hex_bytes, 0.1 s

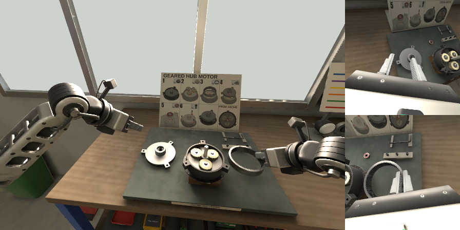R 301 351 327, -10 72 69, 99 0 14, 6. L -132 265 381, 39 70 59, 84 0 -55, 44. Base. Camera 441, 0 51 86, 100 0 0

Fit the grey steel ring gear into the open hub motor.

8B376B75B800800800FF18008008008008008009A2800800800
